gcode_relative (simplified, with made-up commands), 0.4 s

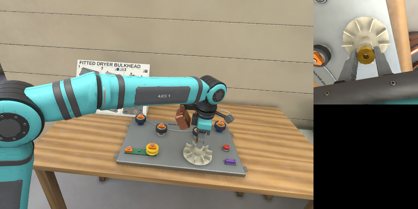R 625 -468 103, 0 0 -100, -97 -23 0, 32. Camera 29 -547 595, 78 36 -50, 44 -90 4

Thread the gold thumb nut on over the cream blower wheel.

G91 G1 X-0.5 Y0.0 Z-10.6 A0.1 B-0.1 C-4.0 S22.0
